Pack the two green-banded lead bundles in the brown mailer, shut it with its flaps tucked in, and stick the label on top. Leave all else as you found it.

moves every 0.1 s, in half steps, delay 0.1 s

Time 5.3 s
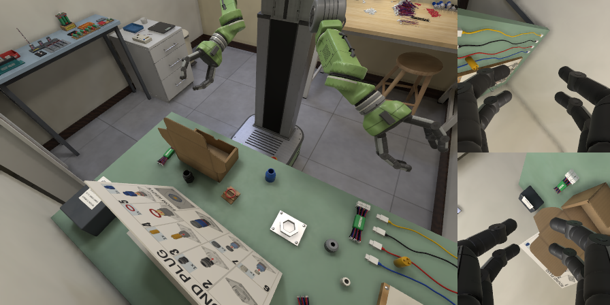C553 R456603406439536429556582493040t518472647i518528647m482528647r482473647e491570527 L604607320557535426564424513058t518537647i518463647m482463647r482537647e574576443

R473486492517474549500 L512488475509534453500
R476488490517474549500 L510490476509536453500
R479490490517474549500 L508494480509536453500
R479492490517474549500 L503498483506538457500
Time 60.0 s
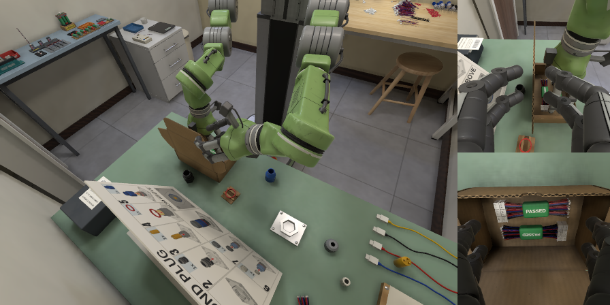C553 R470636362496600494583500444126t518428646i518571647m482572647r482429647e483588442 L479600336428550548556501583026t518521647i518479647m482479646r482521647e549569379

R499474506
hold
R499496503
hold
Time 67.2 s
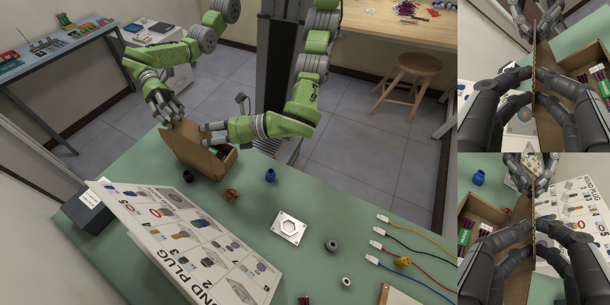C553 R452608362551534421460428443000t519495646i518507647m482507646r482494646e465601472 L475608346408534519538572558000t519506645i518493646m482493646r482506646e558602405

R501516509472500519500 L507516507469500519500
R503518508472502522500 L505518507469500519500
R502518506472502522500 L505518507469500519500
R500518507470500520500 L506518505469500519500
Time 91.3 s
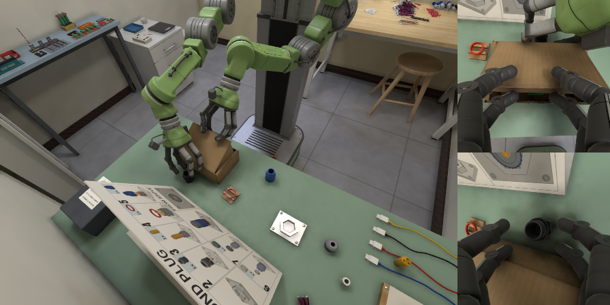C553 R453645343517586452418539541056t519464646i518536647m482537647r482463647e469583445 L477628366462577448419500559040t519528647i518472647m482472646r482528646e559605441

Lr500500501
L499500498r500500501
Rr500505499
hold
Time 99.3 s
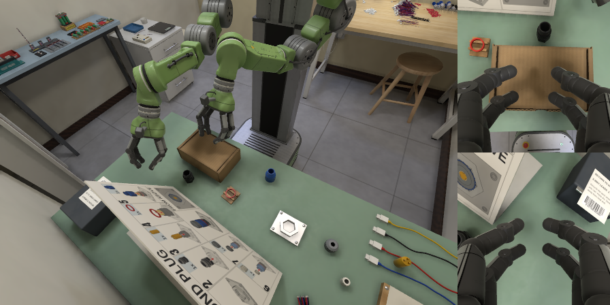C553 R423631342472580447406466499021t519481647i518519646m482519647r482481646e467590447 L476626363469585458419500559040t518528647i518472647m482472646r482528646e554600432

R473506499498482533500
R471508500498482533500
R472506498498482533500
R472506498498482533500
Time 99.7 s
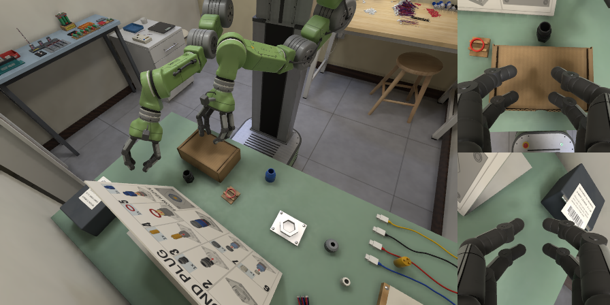C553 R416632341461571442418445487021t519481647i518519646m482519647r482481646e468594449 L476626363469585458419500559040t518528647i518472647m482472646r482528646e554600432

R472506498498482533500
R471508500498482533500
R472506498497482534500
R472508498497482534500
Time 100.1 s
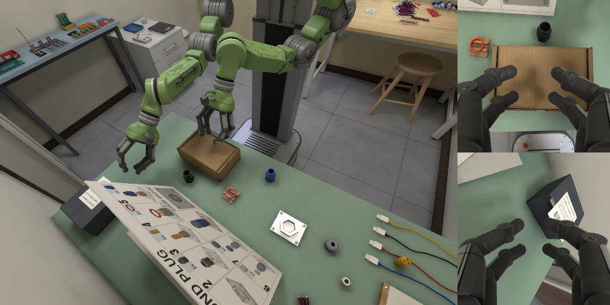C553 R410634340453560435437426477021t519481647i518519646m482519647r482481646e468599452 L476626363469585458419500559040t518528647i518472647m482472646r482528646e554600432

R472508498498482533500
R470508499498482533500
R470506499498482533500
R473506499497484531500
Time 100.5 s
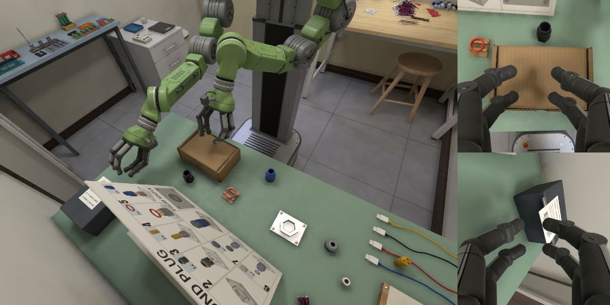C553 R403636339449547428460413471021t519481647i518519646m482519647r482481646e467602454 L476626363469585458419500559040t518528647i518472647m482472646r482528646e554600432

R474506498498484528500
R480504499499488523500
R487502502499492516500
hold
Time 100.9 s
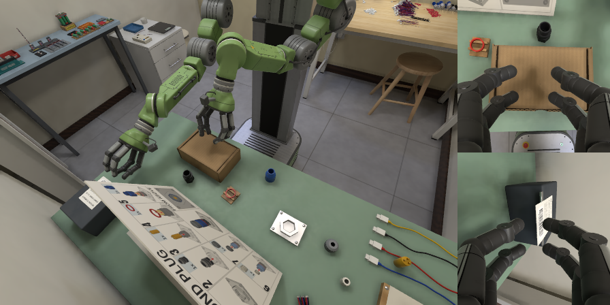C553 R398637338449538423479407469021t519481647i518519646m482519647r482481646e465604455 L476626363469585458419500559040t518528647i518472647m482472646r482528646e554600432

hold
R501498502
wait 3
R502498499
hold
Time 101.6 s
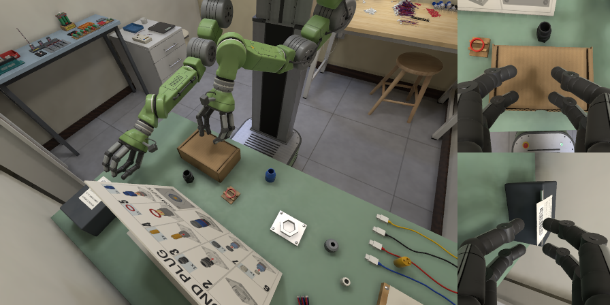C553 R398637338449537423479407469021t519481647i518519646m482519647r482481646e465604455 L476626363469585458419500559040t518528647i518472647m482472646r482528646e554600432

hold
hold
R494502492
R489504481
R486504476501500502500
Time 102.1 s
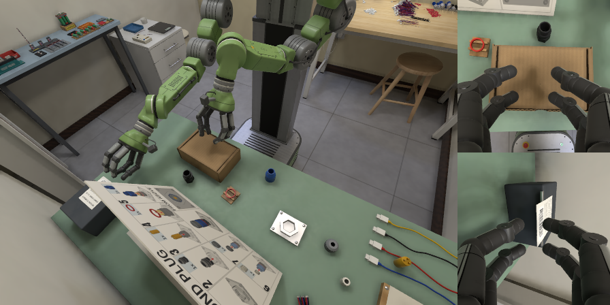C553 R397637336449537423479407469021t519481647i518519646m482519647r482481646e463603452 L476626363469585457419500559040t518528647i518472647m482472646r482528646e554600432

R486504476
R488500479
R490498485 L501498502
R494496492
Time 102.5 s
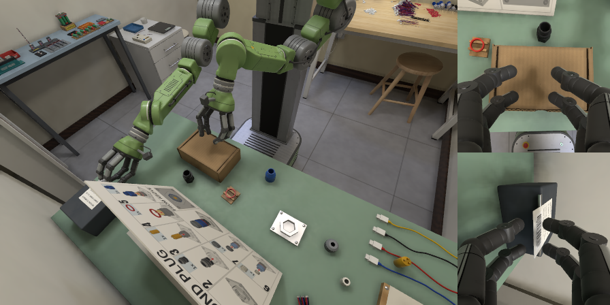C553 R394638331449537423480407468021t519481647i518519646m482519647r482481646e460599447 L476626363469585458419500559040t518528647i518472647m482472646r482528646e554600432

hold
hold
hold
Rt500511500i500494501m500493501r500506501
hold
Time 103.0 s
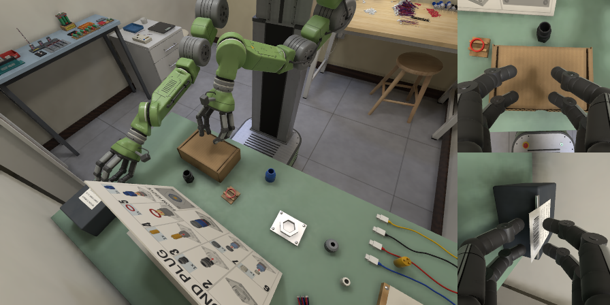C553 R393638330449538423480407468021t519482647i518519646m482519647r482481646e460598446 L476626363469585458419500559040t518528647i518472647m482472646r482528646e554600432

Ri500493501m500493500r500507501
Ri500493499m500493498r500507499
Rm500495499
hold
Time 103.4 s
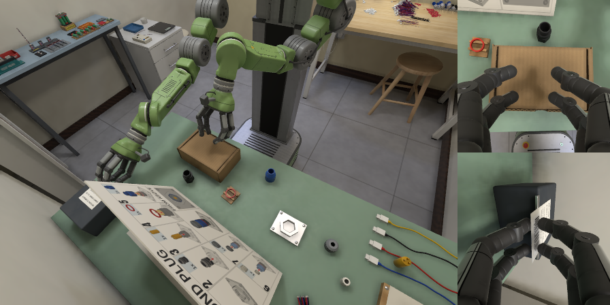C553 R393638330449538423480407468002t519492647i518511647m482510647r482489647e460598446 L476626363469585458419500559040t518528647i518472647m482472646r482528646e554600432

hold
Rr500501500
hold
hold
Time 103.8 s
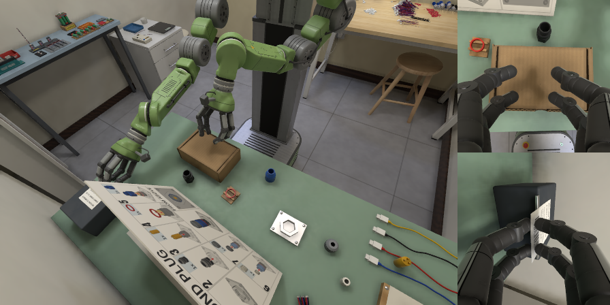C553 R393638330449538423480407468001t519492647i518509647m482508647r482491647e460598446 L476626363469585458419500559040t518528647i518472647m482472646r482528646e554600432

L501498497499506503500
R503498505 L501498494499514506500
R511496516m500499499 L502498489498524508500
R520492530 L500496486496532512500
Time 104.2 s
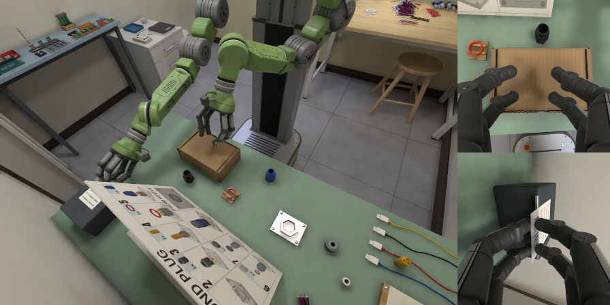C553 R394638331449538423480407468001t519492647i518509647m482509647r482492647e461599448 L476626362464584460424498565040t518528647i518472647m482472646r482528646e555601432

R525488539 L500494483496534515500
R527486542 L500494483499534516500
R530484543m500500501 L499496481497536514500
R532478546 L498496480496536515500
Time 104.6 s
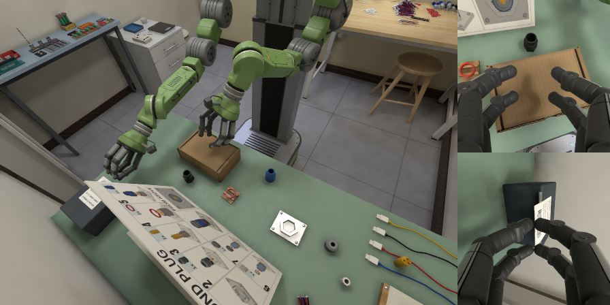C553 R399636339449538423480407468000t519492647i518509646m482507646r482492647e466605458 L475625358446579470443493582041t518528647i518472647m482472646r482528646e557602430

R531462549 L499496481496536515500
R533448548 L499496481497536514500
R546438541500500500500 L499496481497536514500
R561440536503500498500 L499496481497536514500
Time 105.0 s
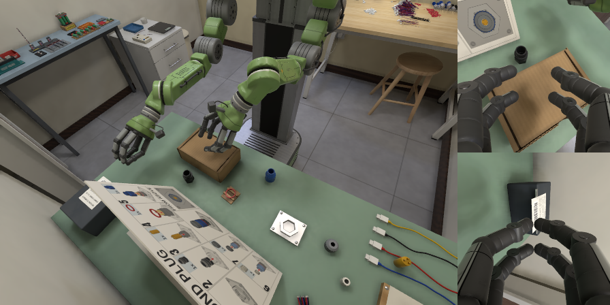C553 R407627349449538423480407468000t519492647i518509646m482508647r482492647e473608468 L474625354432572485469490595041t518528647i518472647m482472646r482528646e557603424

R582460534507502495500 L499496481497536514500
R596484533508504494500 L498496480497534514500
R603496533508504494500 L498496480497534514500
R606496531508502494500 L498496480496536515500
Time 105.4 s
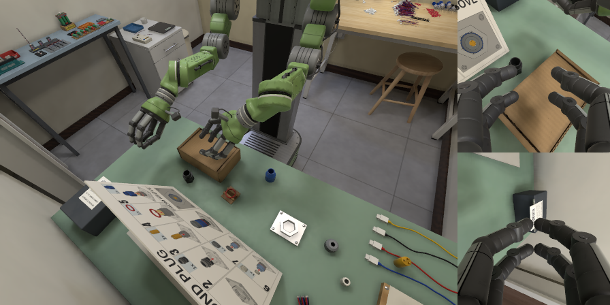C553 R428620358449544426476410463000t519492647i518509646m482508647r482492647e480609477 L473624349422563506500490600041t518528647i518472647m482472646r482528646e554601414

R606496526508502494500 L496496481496536515500
R606494524508502494500 L496496481497536514500
R609492520508502494500 L496496481499536513500
R609492517508502494500 L496496481497534514500
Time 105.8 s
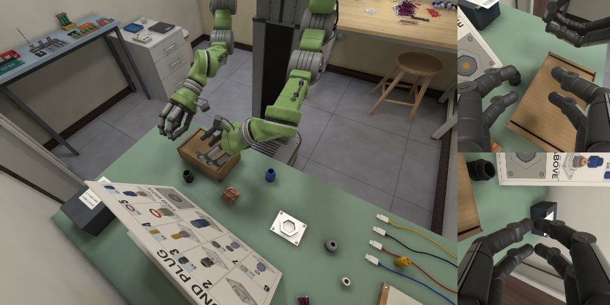C553 R448619363450550429472413459000t519492647i518509646m482508647r482492647e486608482 L472623346420555524525493597041t518528647i518472647m482472646r482528646e551595400

R603492516507502493500 L497496482496532512500
R596494516507502493500 L496496483496530512500
R575494514507502495500 L496496488497524509500
R550496509505502497500 L498496494499516506500
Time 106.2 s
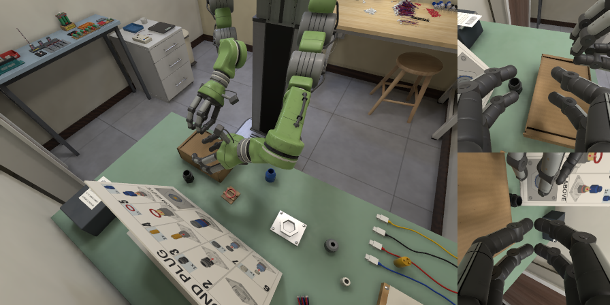C553 R469618366451555432468417455000t519492647i518509646m482508647r482492647e489607481 L471622342423548542547499588041t518528647i518472647m482472646r482528646e547588387

R526498506 L499496498499508503500
R509498503
hold
hold
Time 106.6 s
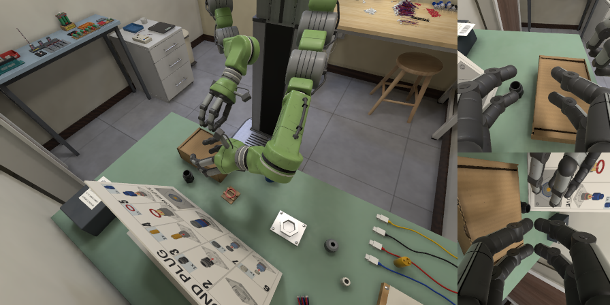C553 R474618367451557434466418454000t519492647i518509646m482508647r482492647e490606480 L471622341424547546552500585041t518528647i518472647m482472646r482528646e546586384

hold
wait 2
R498500504 L498498504
hold
hold
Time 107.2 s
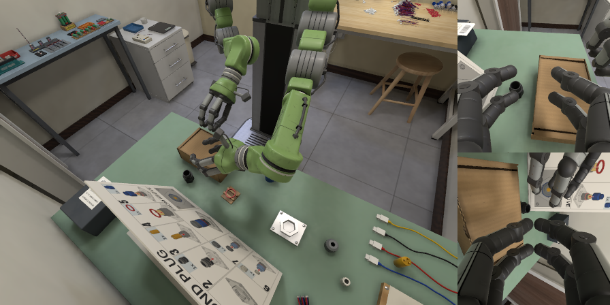C553 R474618367451557434466418454000t519492647i518509646m482508647r482492647e490606480 L471622341424547546552500585041t518528647i518472647m482472646r482528646e546586385

hold
R484500509t500494500i500505500m500506500r500495500
R463502513498500501500t500489500i500510500m500511500r500489500
R437508507495498503500i500510500
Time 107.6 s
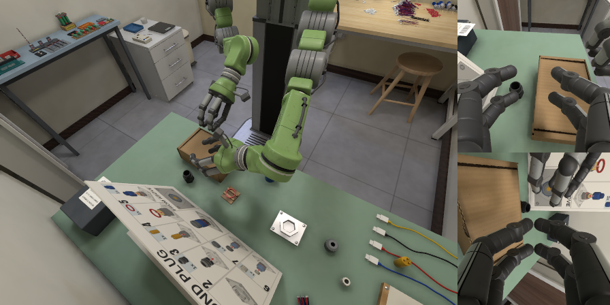C553 R472618368451557434467418454005t519489647i518510646m482510647r482490647e489607482 L471622341424547546552500585041t518528647i518472647m482472646r482528646e546586385

R418514494493498505500 L501498504
R409520478493498505500
R408524466493498505500
R409524460492498506500
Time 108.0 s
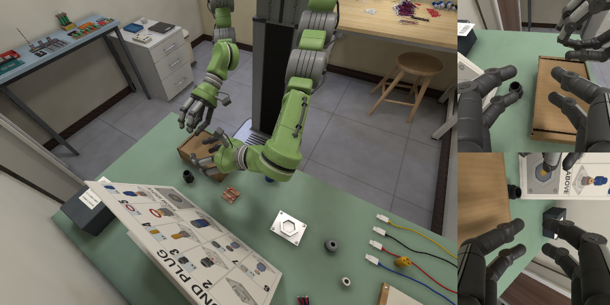C553 R451623363451552430470415457022t519481647i518519646m482518647r482481647e486609482 L471622342424547546552500585041t518528647i518472647m482472646r482528646e546586385

R411524459492500506500
R409522460493500505500
R408522459493498505500
R408522459493498505500
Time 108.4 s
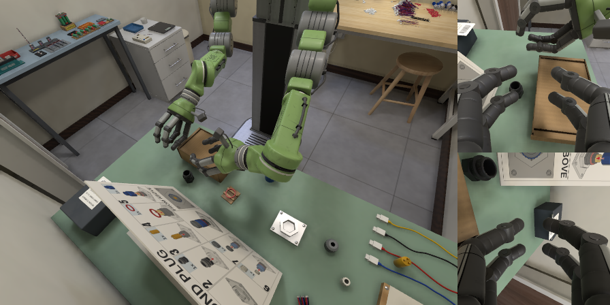C553 R434627355450548428473412461022t519481647i518519646m482519647r482481647e481609474 L471622341424547546552500585041t518528647i518472647m482472646r482528646e546586385

R410524458492498506500
R410524458492498506500
R411522459493498505500
R415520462493498505500
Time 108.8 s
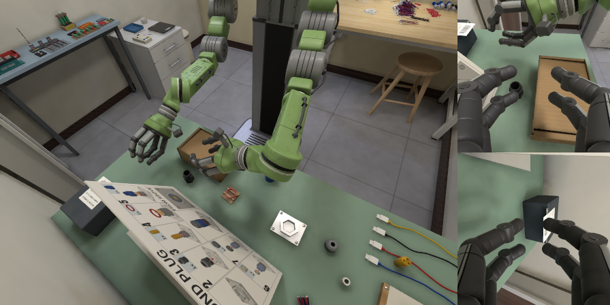C553 R414633345449542425477409465022t519481647i518519646m482519647r482481647e472607463 L471622341424547546552500585041t518528647i518472647m482472646r482528646e546586385

R423520466493498505500
R443514474
R461508483498498501500
R482502491
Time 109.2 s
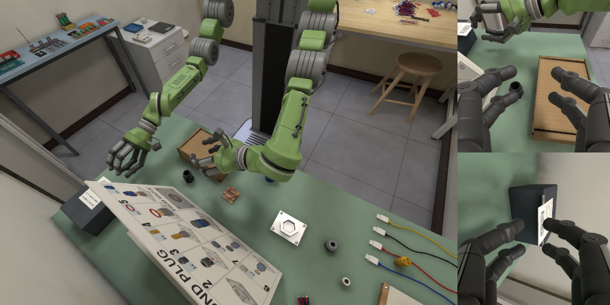C553 R399637338449538423479408468022t519481647i518519646m482519647r482481647e465603455 L471622341424547546552500585041t518528647i518472647m482472646r482528646e546586385

R496498498498500501500
hold
hold
hold
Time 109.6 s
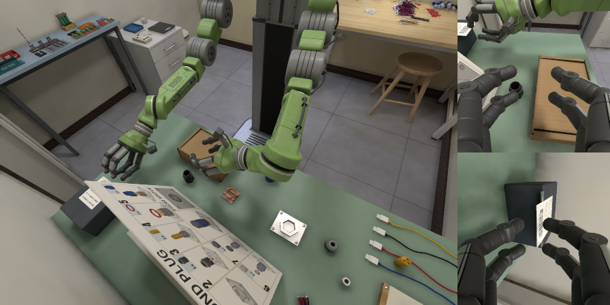C553 R398637337449537423480407468022t519481647i518519646m482519647r482481647e464603454 L471622341424547546552500585041t518528647i518472647m482472646r482528646e546586385

hold
R499498503504500495500
R499496503509500492500
R501496502513500491500
R501496502516500489500
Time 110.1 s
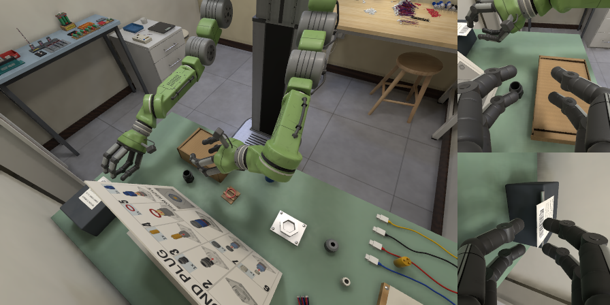C553 R398637337450543424476410464022t519481647i518519646m482519647r482481647e463601453 L471622341424547546552500585041t518528647i518472647m482472646r482528646e546586385

R501496502515500490500
R501496502510500493500
R501498502507500495500
hold
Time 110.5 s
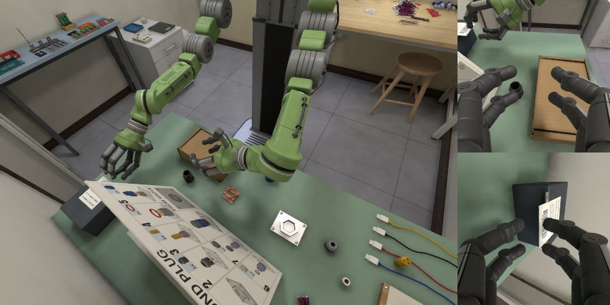C553 R398637337453553429471415456022t519481647i518519646m482519647r482481647e462597451 L471622341424547546552500585041t518528647i518472647m482472646r482528646e546586385

hold
hold
R494500495
R487502485
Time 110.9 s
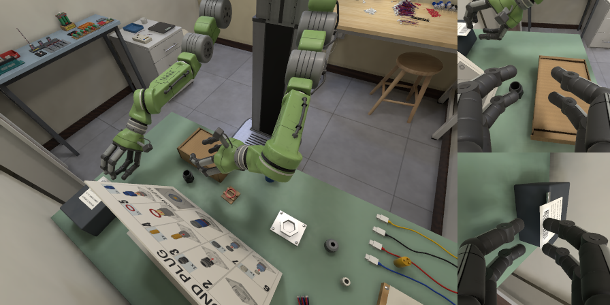C553 R398637337454553429470415456022t519481647i518519646m482519647r482481647e462597450 L471622341424547546552500585041t518528647i518472647m482472646r482528646e546586385

R484502480498500501500
R485502479
R487500482
R490496485
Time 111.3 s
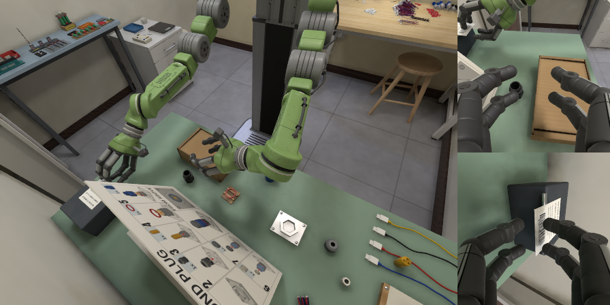C553 R394638332453553429471415456022t519481647i518519646m482519647r482481647e459593444 L471622341424547546552500585041t518528647i518472647m482472646r482528646e546586385

R494496495
hold
hold
hold
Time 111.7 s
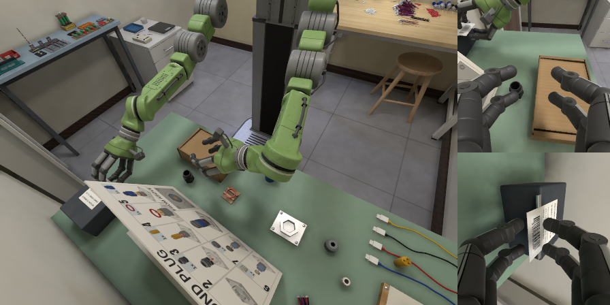C553 R393638330453553429471415456022t519481647i518519646m482519647r482481647e458592443 L471622341424547546552500585041t518528647i518472647m482472646r482528646e546586385

Rt500510500i500493501m500492500r500507501
Rt500511500i500494501m500493500r500506501
Ri500493501m500492500r500507501
Ri500493499m500494499r500507499
hold
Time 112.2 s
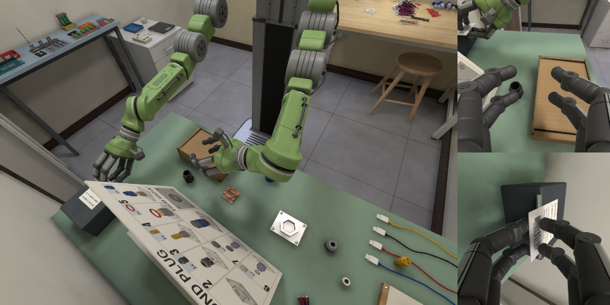C553 R393638330453553429471415456005t519492647i518513648m482511647r482487648e458592443 L471622341424547546552500585041t518528647i518472647m482472646r482528646e546586385

hold
hold
Ri500497499m500498500
Rt499500499i500495499m500497500
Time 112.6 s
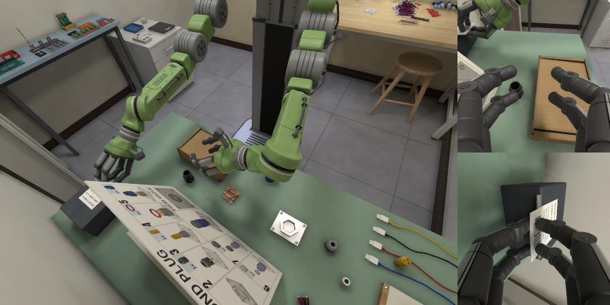C553 R393638330453553429471415456002t519492647i518510647m482509647r482491647e458592443 L471622341424547546552500585041t518528647i518472647m482472646r482528646e546586385

Ri500494499m500496500
Rt499501498i500494499m500496499
Rt500502498m500496498r500502499
R503500505t500503499i500496498r500503499
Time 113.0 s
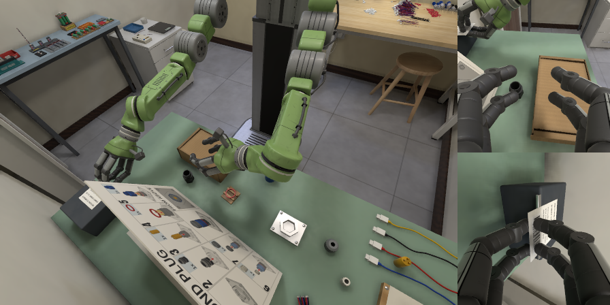C553 R393637330453553429471415456000t518491646i518507647m482508647r482490647e458592443 L471622341424547546552500585041t518528647i518472647m482472646r482528646e546586385

R510498515t501505499i500497497m500497497r500505498
R517496527t502505500i500499498m500498497r500506498
R525494539
R525486539
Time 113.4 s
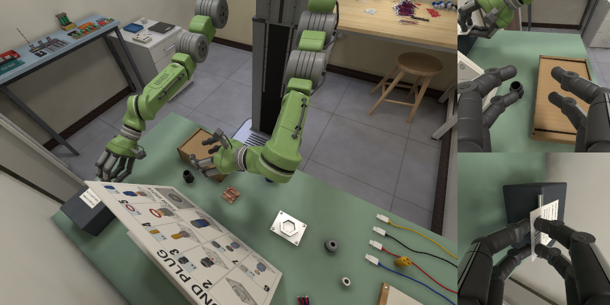C553 R395638333453553429471415456000t519493646i518508646m482508645r482493646e461596448 L471622341425547546552500585041t518528647i518472647m482472646r482528646e546586385

R525484536t499497500i500500501m500501502r500498500
R525486536t498495500i500499501m500498502r500496501
R527480542t497493500m500496501r500495501
R529470546m500497501r500498501
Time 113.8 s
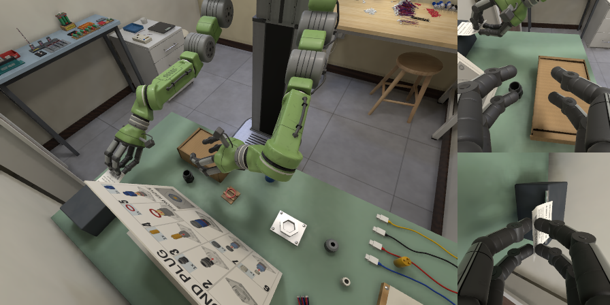C553 R401635342453553429471415456002t518491646i518508647m482508647r482491647e466600457 L471622341424547546552500585041t518528647i518472647m482472646r482528646e546586385

R527452539t499498500m500501500r500501500
R522440531t501503501
R512444521t503508500i500500499
R505458511t504511500
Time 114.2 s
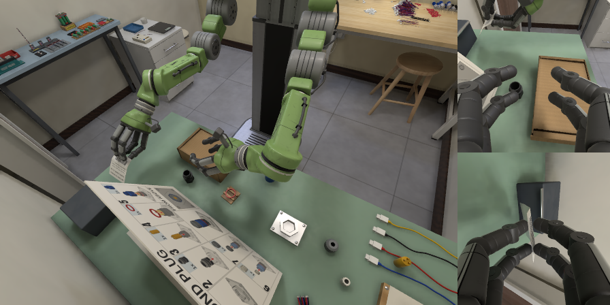C553 R406624349453552429471415456003t517489647i518508647m482507647r482491647e469601463 L471622342424547546552500585041t518528647i518472647m482472646r482528646e546586385

R501476504t505511499
Rt503508498
R501498502t500502497
Rt497495498i500494498
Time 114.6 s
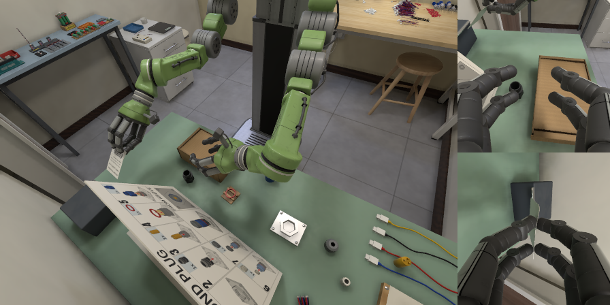C553 R406620350453553429471415456000t522498647i518511647m482508647r482491647e469600463 L471622341424547546552500585041t518528647i518472647m482472646r482528646e546586385

Rt494493497i500492497
Rt494493497i500491497
R511500505t495492498i500493498
R530498511500502500500
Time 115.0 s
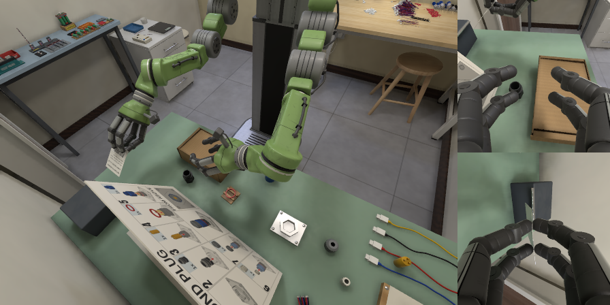C553 R407620350453553429471415456000t516490644i518504645m482508647r482491647e470600464 L471622341424547546552500585041t518528647i518472647m482472646r482528646e546586385

R556498522502502499500
R582496531502502499500i500507502r500501500
R597496535502502499500t501501501
R606496534502502499500t501502502
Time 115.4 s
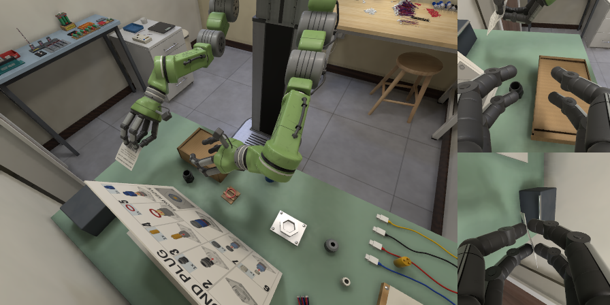C553 R420620355453554430470416456003t514485643i518504645m482508647r482492647e477603471 L471622341424547546552500585041t518528647i518472647m482472646r482528646e546586385

R609496531502502499500t502502502
R609496527502502499500t502502502
R609494524503502498500
R611492520503502498500t502502502
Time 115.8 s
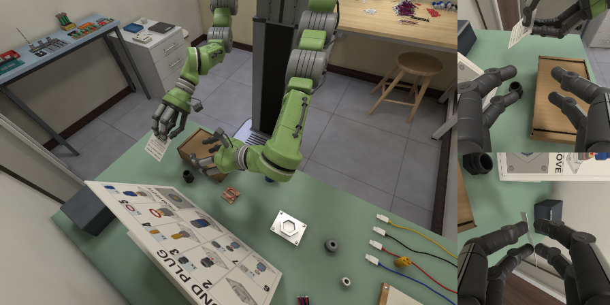C553 R447619362452555432468417455005t516488646i518508646m482508647r482492647e484604479 L471622341424547546552500585041t518528647i518472647m482472646r482528646e546586385

R610492519502502499500
R606492519502502499500t502502501
R589494516502502499500t502502501
R564494512501502497500t503502501
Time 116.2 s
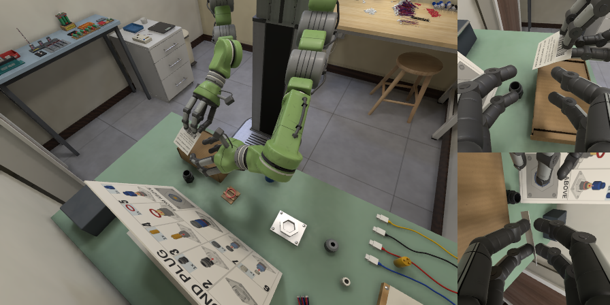C553 R467618366451556433467417454003t518490648i518508646m482508647r482492647e489604481 L471622341424547546552500585041t518528647i518472647m482472646r482528646e546586385

R539496507t503502501
Rt503502501
R504500502t502502501
Rt503502501
